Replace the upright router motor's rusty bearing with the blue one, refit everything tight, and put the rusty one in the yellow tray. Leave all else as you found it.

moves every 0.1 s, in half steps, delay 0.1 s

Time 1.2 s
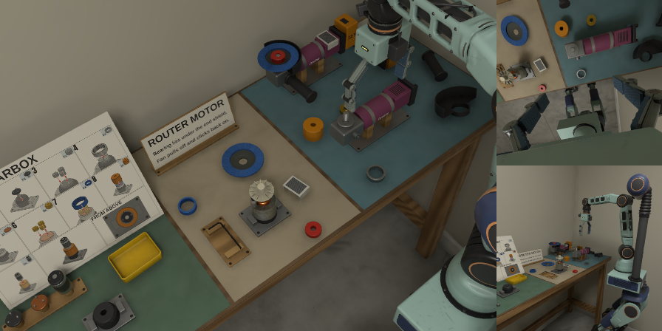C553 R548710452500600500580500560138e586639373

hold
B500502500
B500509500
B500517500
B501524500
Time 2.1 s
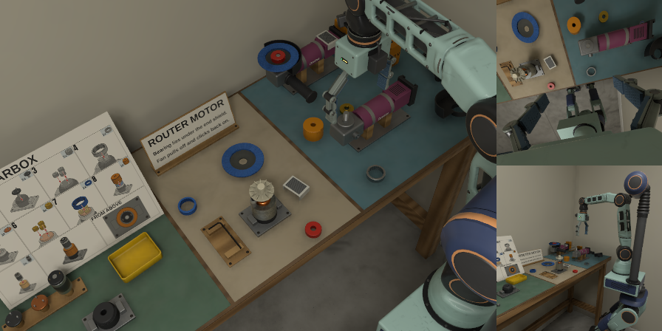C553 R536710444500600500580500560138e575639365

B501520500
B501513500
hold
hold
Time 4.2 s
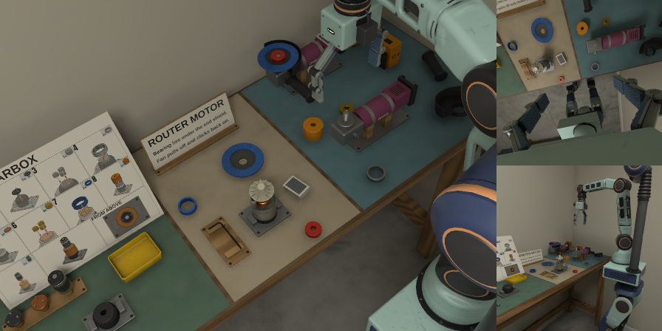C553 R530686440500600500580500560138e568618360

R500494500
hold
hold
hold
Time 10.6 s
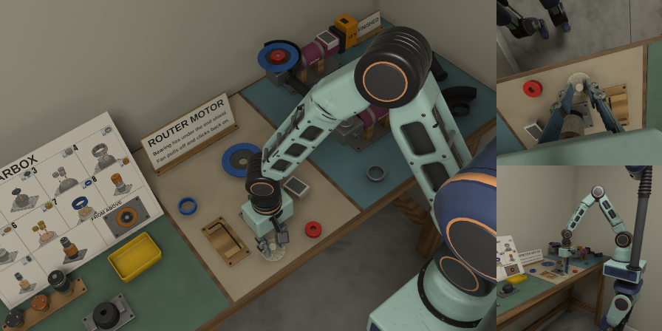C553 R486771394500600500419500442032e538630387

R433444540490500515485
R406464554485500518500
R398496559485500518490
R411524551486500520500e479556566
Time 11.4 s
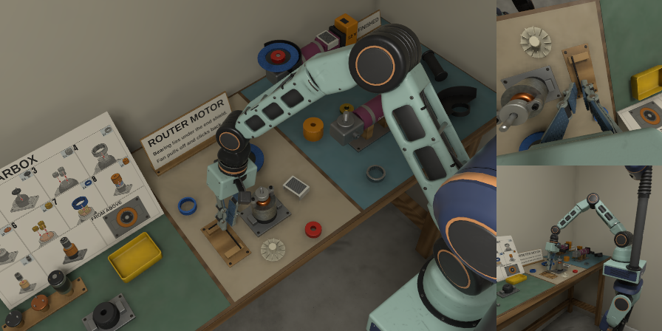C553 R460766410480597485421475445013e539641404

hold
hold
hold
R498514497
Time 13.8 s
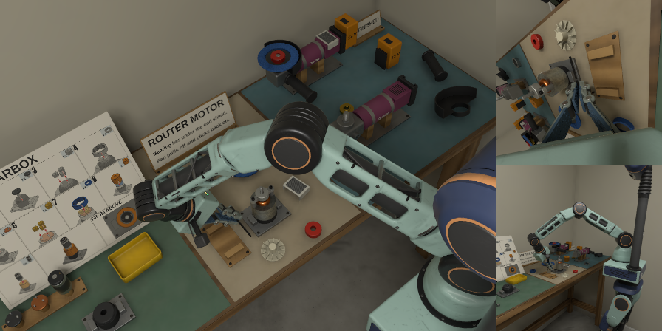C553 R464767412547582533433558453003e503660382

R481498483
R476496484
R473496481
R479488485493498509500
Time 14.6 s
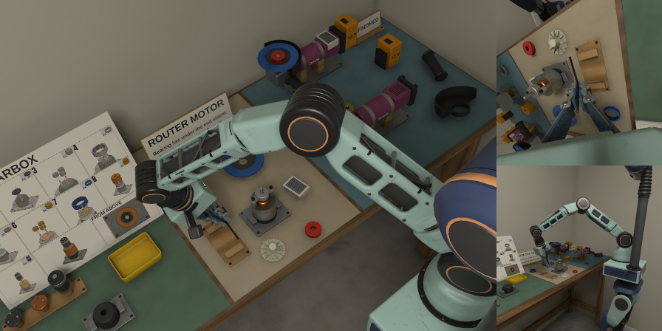C553 R458761407534591524423542452002e510652384

R541410503494596536500
R557428506502598538500
R560460506510598536500
R547486505511578526500
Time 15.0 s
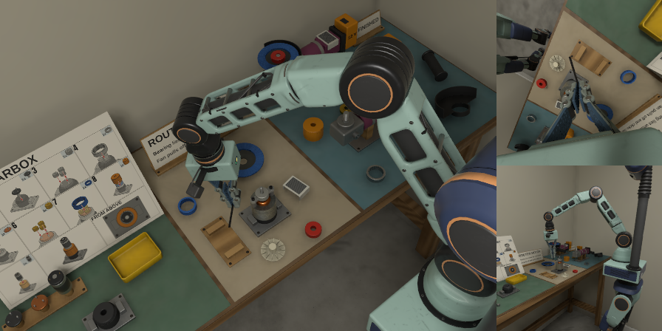C553 R468741409510599503403509522002e532632384

R523500503504540511500
R505504501501510502500
hold
hold
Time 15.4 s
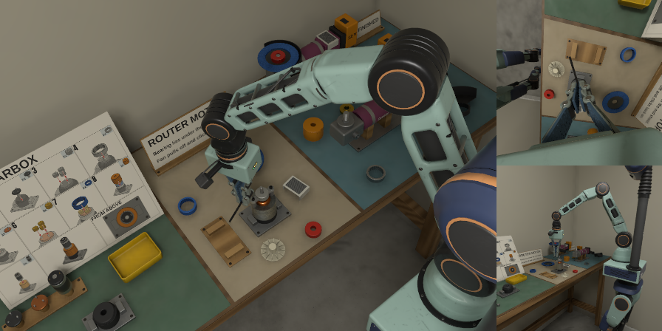C553 R472741409502600505412500548002e541625379

R500500500
hold
hold
R504504502501498506500
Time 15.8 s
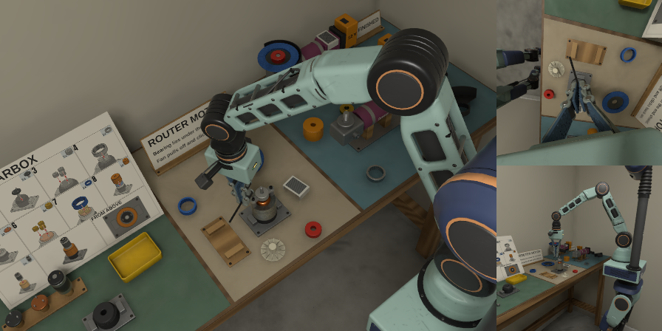C553 R473741409502600505412500547002e541625379

R510510506502496511500
R509508504501496509500
R503506501
R500508500
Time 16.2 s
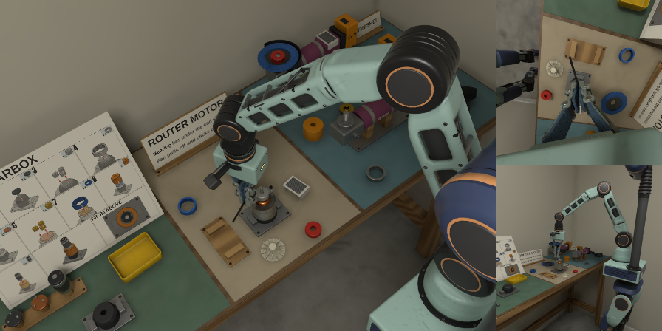C553 R474743410497600506411495546002e544624378

R500510500
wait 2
R500502500
hold
R506502499500474500500
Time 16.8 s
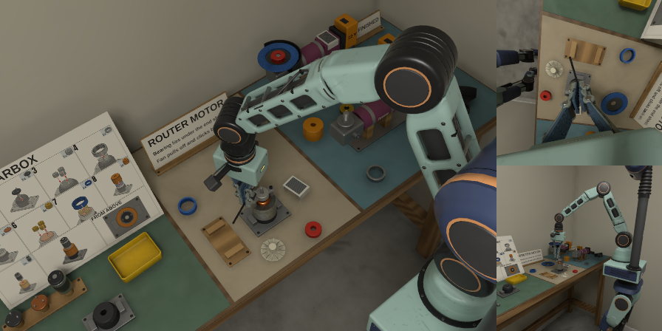C553 R474744410497600506411495545002e543624379

R516504495500426500500
R524502497500392500500
R525502503499382498500
R519500505499408498540
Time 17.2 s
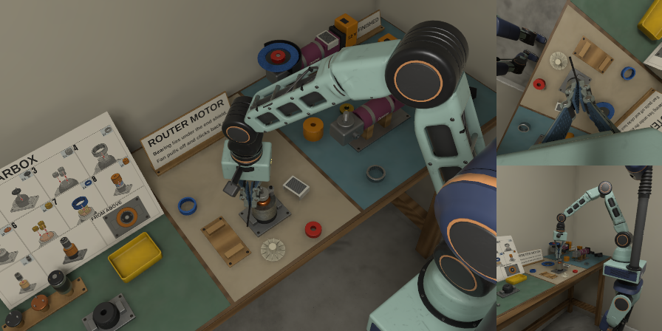C553 R476744409495600505401494511002e548623380

R509500504500454500540
R503502501500486500540
R499500498500498500540
R500500500500500500540
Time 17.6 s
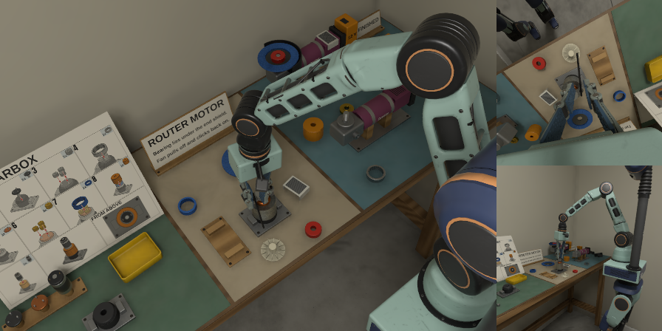C553 R479744410493600501409494459030e551623383

R500500500500502500540
R500500500500502500530
hold
hold
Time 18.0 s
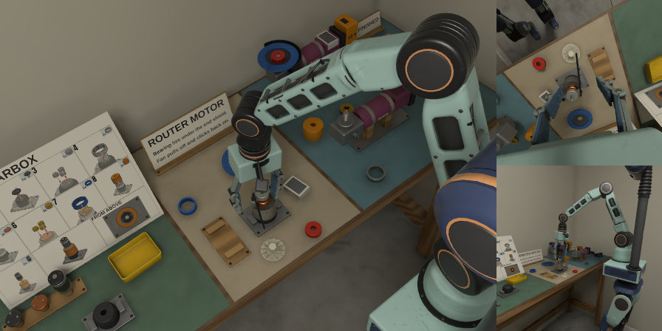C553 R479744410493600501409494460087e551623383

hold
R522506494500500496500
R562518479500500488500
R578520479499502487500
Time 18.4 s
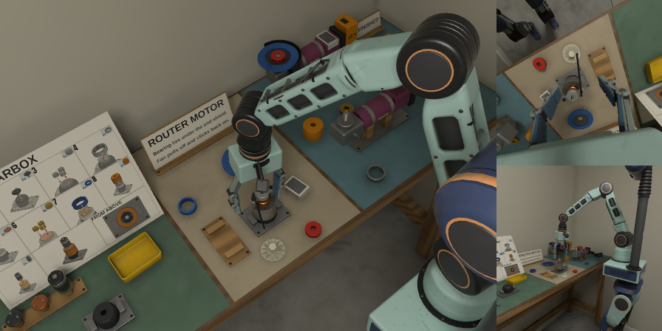C553 R480744410493600501409494460088e552623383

R563510493499504494500
R548502511499508498500
R546500522499512498500
R545500536499518498500
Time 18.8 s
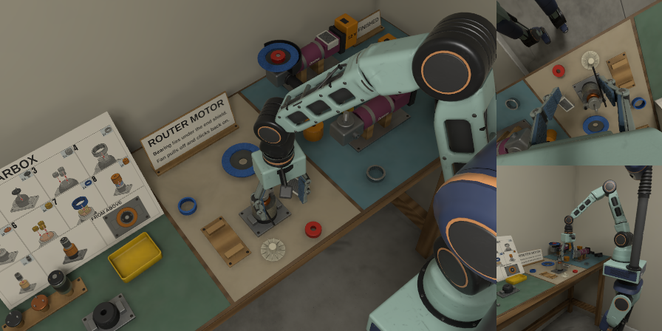C553 R495747408499600500407500463088e556620379

R540500560500522500500
R522500573500522500500
R494500576500522500500
R461500567500524500500
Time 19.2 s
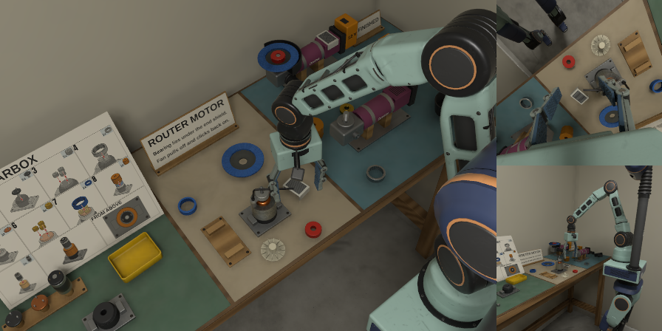C553 R503747419499600500403499477088e559621381

R431500553502524499500
R418500526502524499500
R416500496502524499500
R424500466503522501500
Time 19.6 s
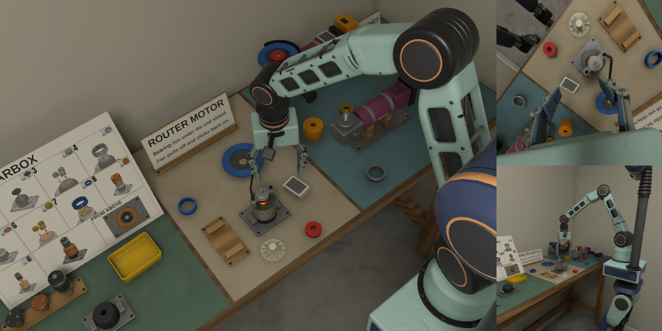C553 R490747430500600499400500495088e551627391

R431500439501522502500
R451498418501524502500
R477498407501524502500
R509498402500524500500
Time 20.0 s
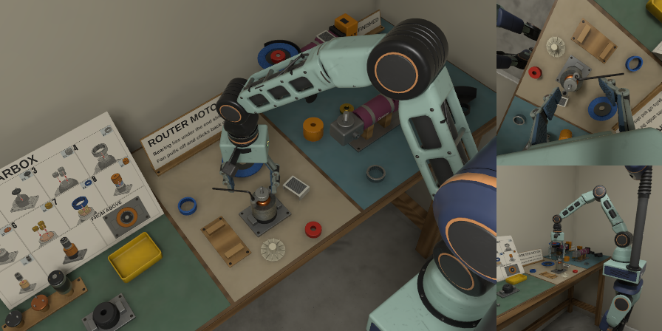C553 R476747419500600500401500513088e543629388

R541500408498522501500
R562500428498522501500
R575500453500524500500
R577500484499524498500
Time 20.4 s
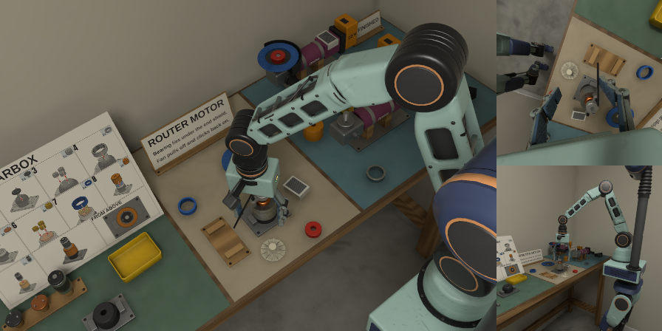C553 R483747399500600501404500530088e548622376

R577500512497524499500
R566500540497522499500
R546500561499522498500
R515500575499524498500
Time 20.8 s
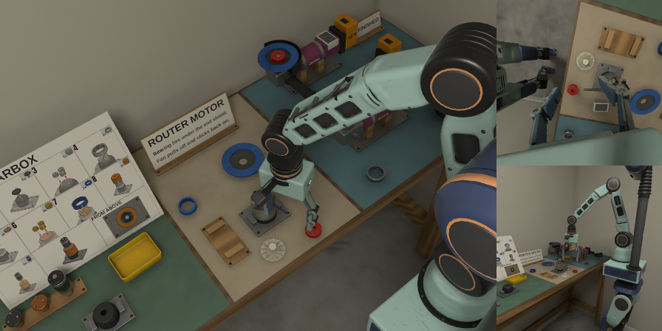C553 R499747401499600500411499546088e557618370

R482500583500524500500
R456500575502522499500
R437500554502522499500
R419500525502524499500
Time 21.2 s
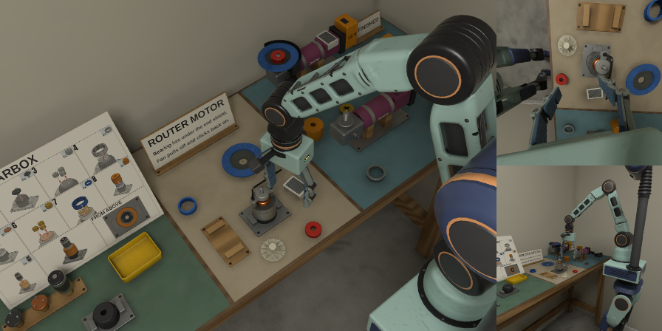C553 R498747416500600500420500560088e553621379

R408500499500524500500
R411500472501522502500
R419500446503522501500
R442500423503524501500
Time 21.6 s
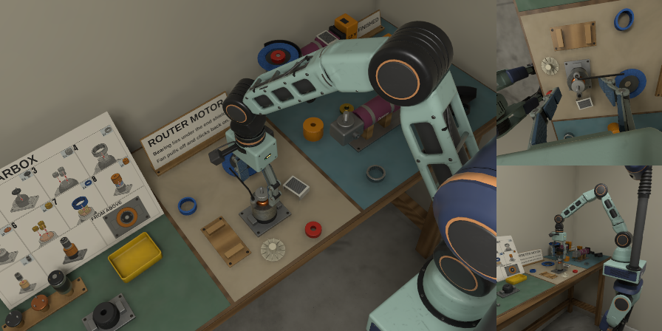C553 R478747418500600499433501574088e542627384

R469500405501524502500
R501498404499524503500
R525498417499522503500
R548500439498522501500
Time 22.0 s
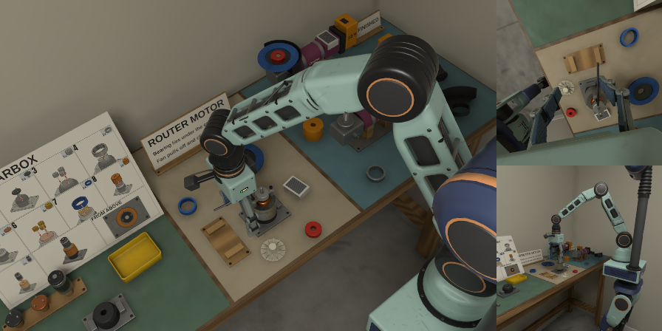C553 R471747399500600500448500585088e538625376

R564500459499524498500
R575500485499524498500
R575500513498522501500
R563500546498524501500
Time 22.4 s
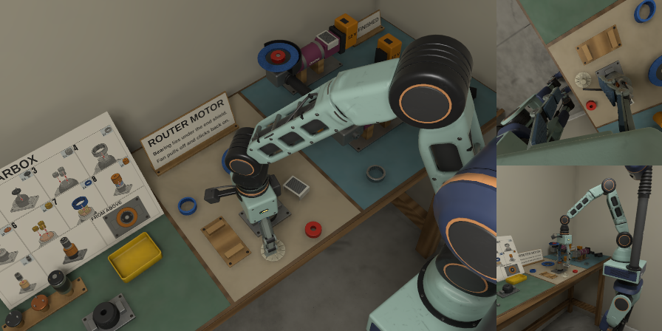C553 R483747390500600501464499593088e547620368

R544500574499524498500
R513500585499524498500
R486500583499522498500
R459500571502522499500
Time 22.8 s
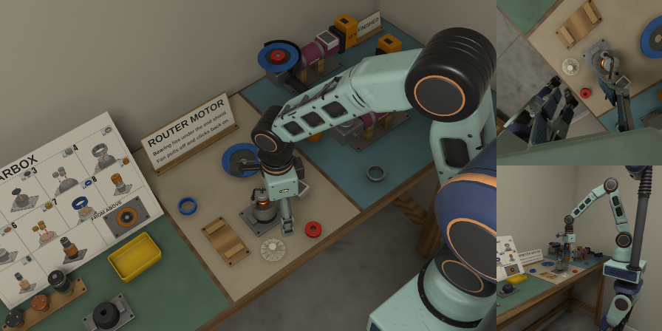C553 R493747404499600500481500598088e551619370

R433500559502524499500e445530533
R411500539502524499500e436534526
R403500513502524499500e438534516
R404500480501524502500e443528499
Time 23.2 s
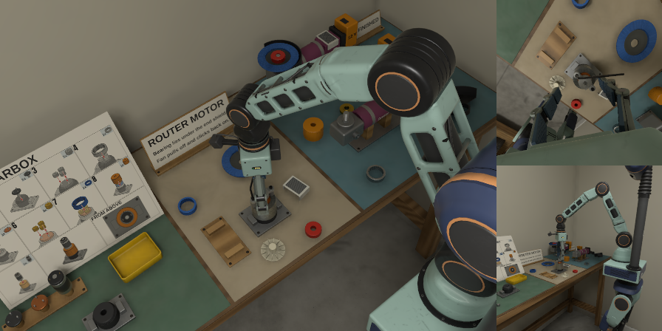C553 R482747416500600499496501600088e540626378

R413500447501522502500
R439500445501516502500
R471500471501508502500
hold
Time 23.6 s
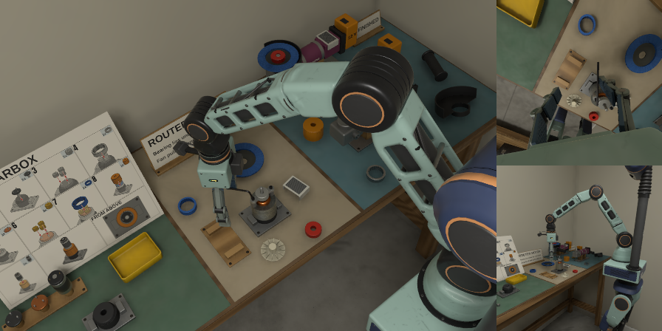C553 R462747408501600500514500599088e529631376

hold
R502500499
hold
R500498496500502500500
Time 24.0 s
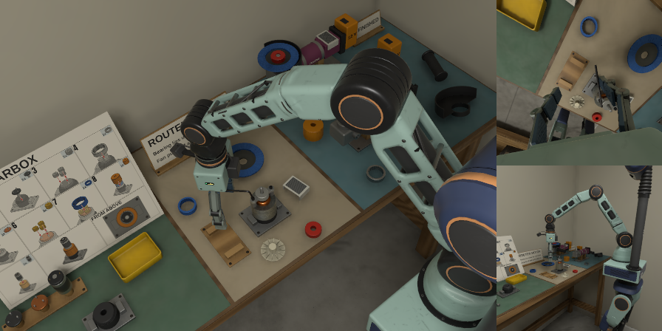C553 R461747408500600500515500599088e529631376

R492500467500510500500
R491500438500518500500
R509500425501522502500
R535498430500524500500
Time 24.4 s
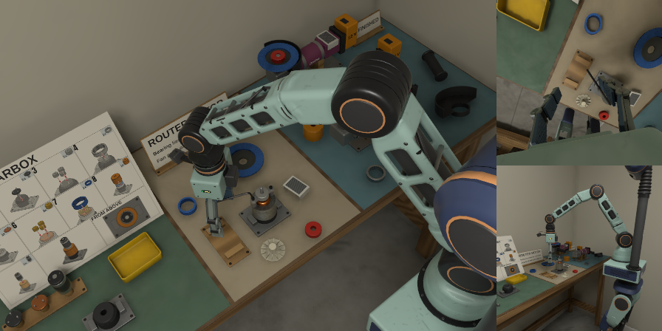C553 R460747403500600499521501598088e529630373

R559498451500524500500
R572500476500524500500
R580500508499524498500
R576500541499522498500
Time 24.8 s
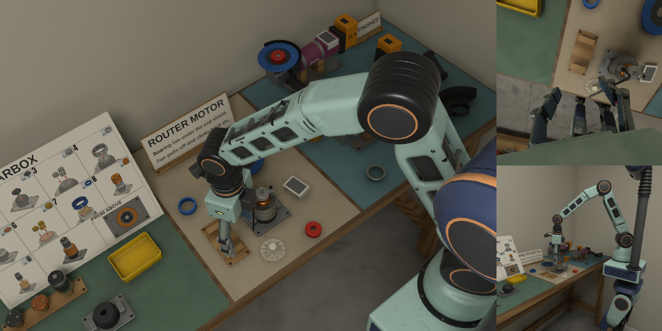C553 R471747390499600501540500592088e537623365

R557500564499522498500
R531500575499524498500
R500500586500524500500
R475502592500524500500
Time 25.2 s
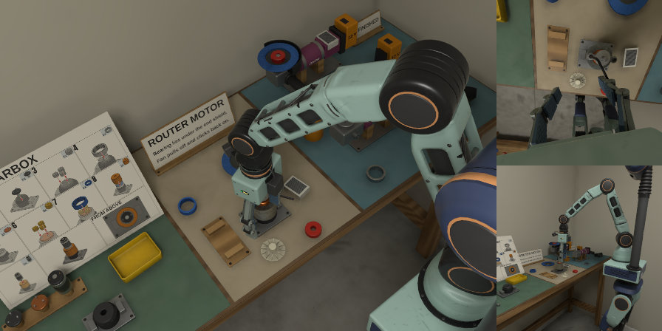C553 R483746402500600500555500583088e543621368

R449500582500524500500
R427500562502522499500
R419500536502520499500
R425500515503516501500
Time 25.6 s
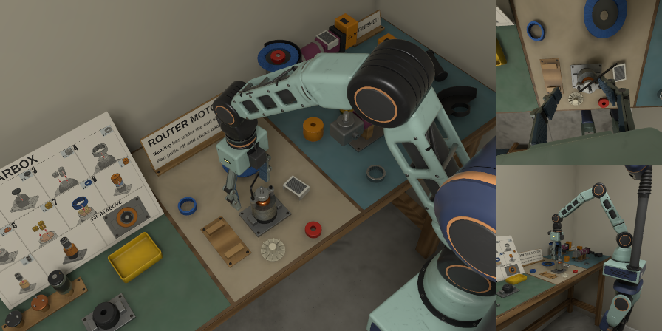C553 R476746418500600499568501573088e533628376

R442500497501512502500
R466498490500508500500
R525488499489506490500
R575478509478502483460
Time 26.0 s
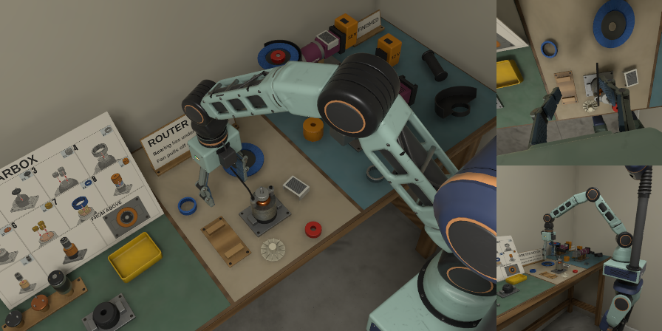C553 R461746420501600499576500565088e525634378

R564482510481500488460
R525494503492500495460
R501500497499500498460
R500502500500500500460
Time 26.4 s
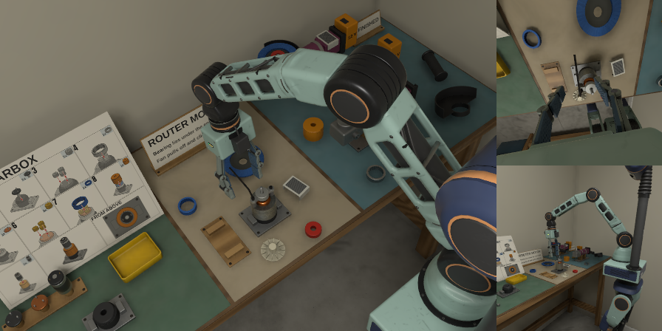C553 R472743422509599488577500564064e527634381

R501500502500500500460
R501500502500500500464
hold
R500500500
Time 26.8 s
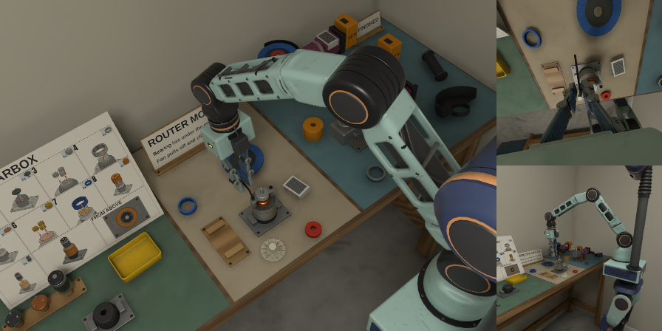C553 R472743422509599488577500564007e527634382

hold
hold
hold
R502500499503500501500
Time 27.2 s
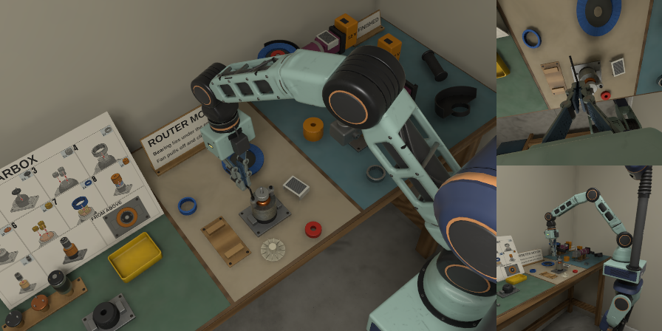C553 R472743422509599488577500564002e527634382

R504498495513500511500
R506496490521492520500
R498496485514450515500
R490500480504406502500
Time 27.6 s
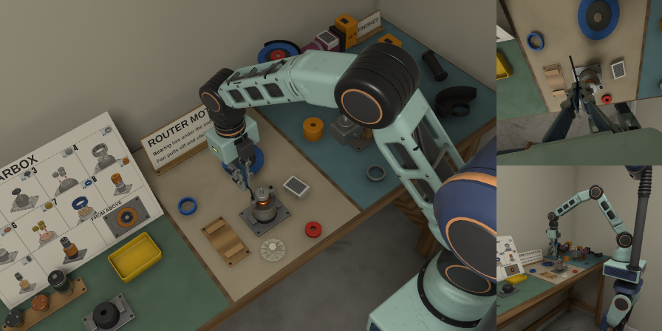C553 R472743421501600498575500566002e533629377

R489502478498386497500
R495502475497380499500
R502500476498382501500
R506500475499382498500
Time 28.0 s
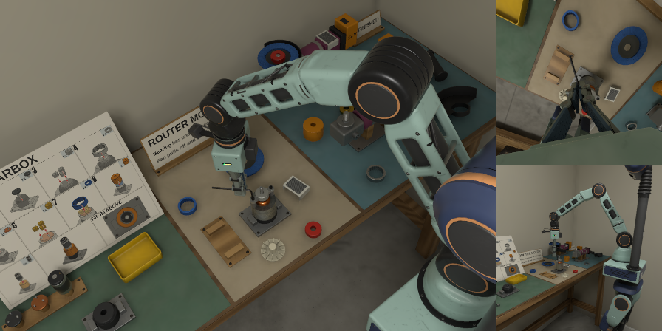C553 R470743417500600500518500598002e536627378

R511500479499384498500
R515500482499382498500
R520500486499382498500
R522500489499382498500
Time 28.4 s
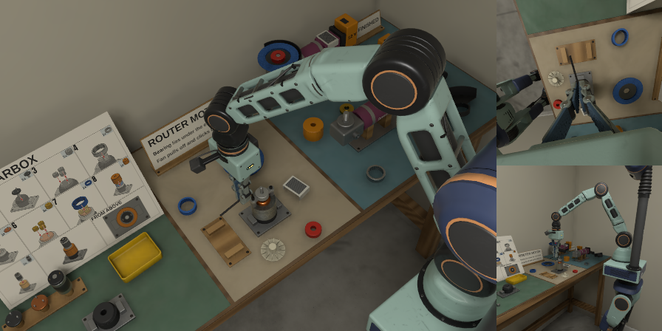C553 R472743411500600500427499568002e541626380

R525500495499384498500
R523500500499388498500
R514494501500430500500
R506486499500480500500
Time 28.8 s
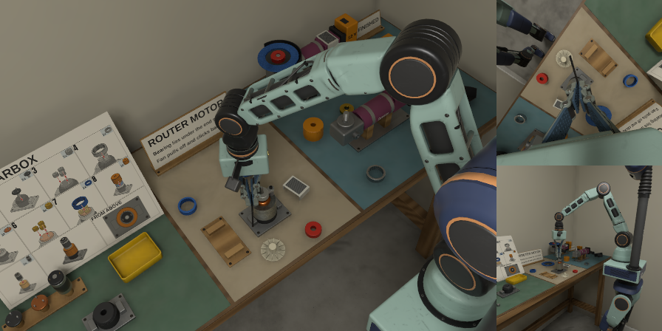C553 R477743409500600500400500498002e547625383

R514486492500522500500
R525490487500548500500
R531494500500558500500
R527496521499560498500
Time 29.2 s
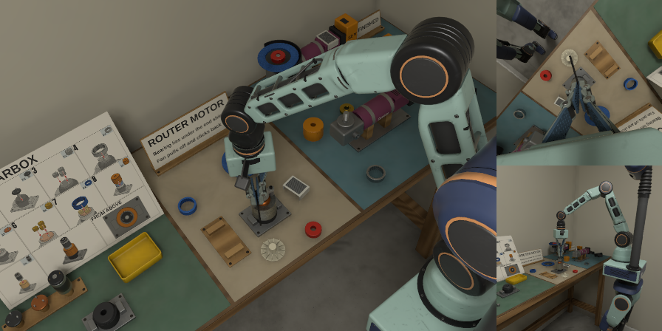C553 R481740408500600500400500496002e550622380

R510502541499560498500
R495504547500556500500
R494506529500534500500
R496504509
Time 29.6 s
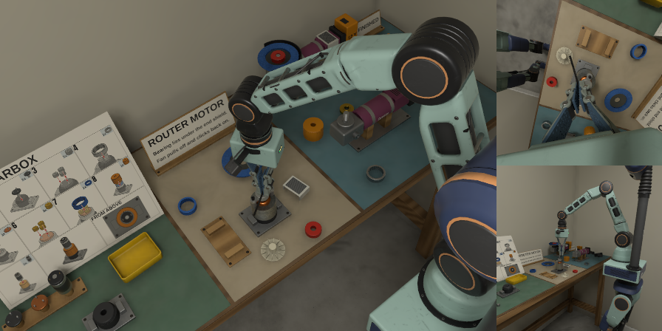C553 R484740415500600500408500539002e549623380

R500502500
hold
R500500500500500500500
hold
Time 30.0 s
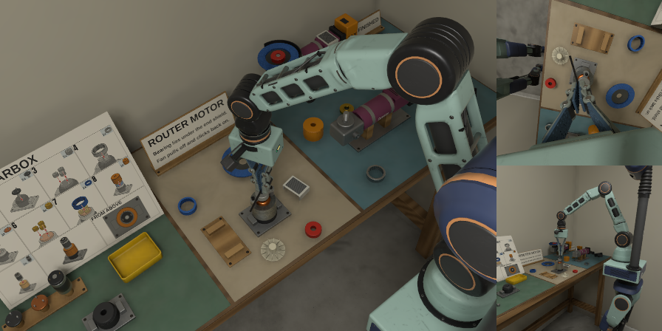C553 R483741416500600500410500543002e548623381

R500500500
R506504506497500502500
R511508510494500506500
R510508508493500504500
R503506501
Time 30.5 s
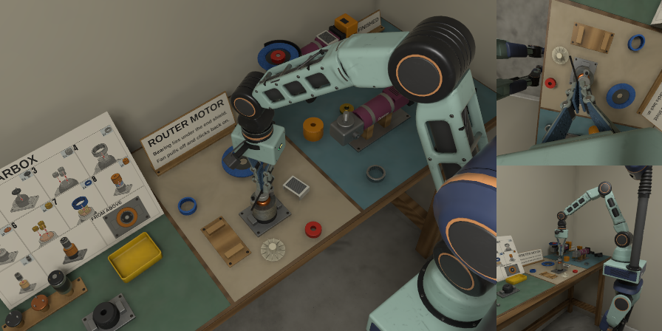C553 R484741418498600498410500544002e549623382

R499508498
R499510498
R500508500
hold
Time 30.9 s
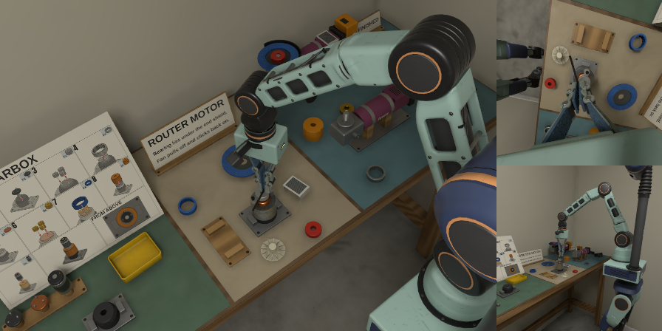C553 R485743418498600496410500544002e549624383

hold
R511504498500450500500
R520504495500400500500e513500506
R523502500500382500500
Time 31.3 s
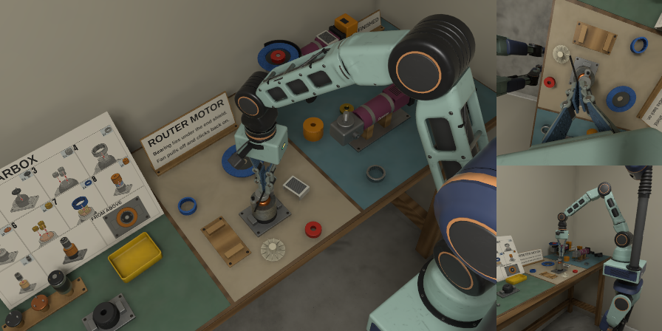C553 R486743418498600496405500530002e550624384

R523500503499390498540
R514500503499430498540
R505500501499474498540
R501500502500496500540
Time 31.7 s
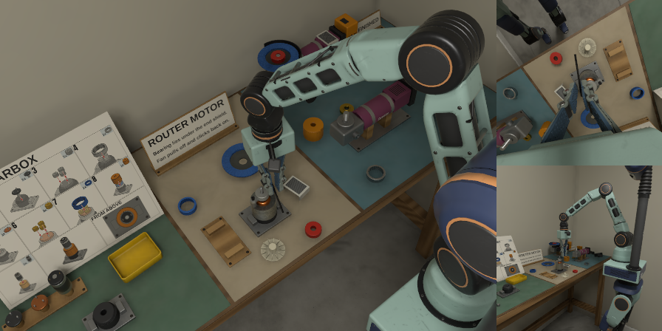C553 R490743418501600496409500459018e553624386

R501500502500500500540
R500500500500500500540
R500500500500500500528
hold
